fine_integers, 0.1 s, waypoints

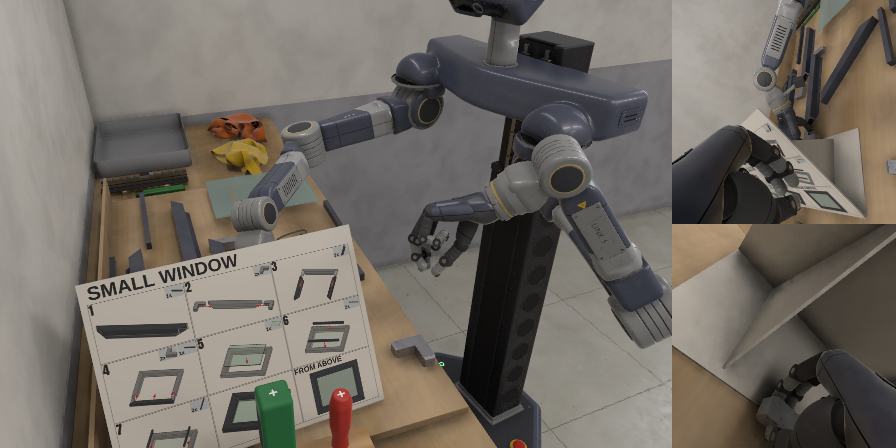R 628 108 39, 22 -2 -98, 15 99 1, 18, tips 15 31 124, 24 64 125, 7 64 126, -11 42 56, -22 42 51. L 399 299 259, 42 7 -90, -46 87 -15, 5, tips 15 -37 125, 24 -57 125, 6 -57 125, -10 -41 66, -21 -39 59. Base. Camera 844 847 749, -39 -76 -51, -89 46 -1
62757,10822,3924,2261,29146,-28,1759,1517,3109,12430,2391,6375,12524,724,6362,12553,-1056,4246,5587,-2192,4152,5127,39909,29857,25931,-6934,26096,-548,464,1528,-3704,12475,2356,-5666,12547,633,-5669,12518,-964,-4064,6631,-2110,-3945,5939,0,0,0

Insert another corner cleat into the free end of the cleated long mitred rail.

62471,9394,3924,2250,29138,-29,338,1719,5715,11427,2165,5243,12142,597,4957,11949,-1079,4274,5548,-2103,4036,5257,39887,29820,25949,-6929,26088,-539,515,1510,-3620,12482,2372,-5650,12464,632,-5633,12440,-967,-4068,6646,-2088,-3952,5932,-24,12,0
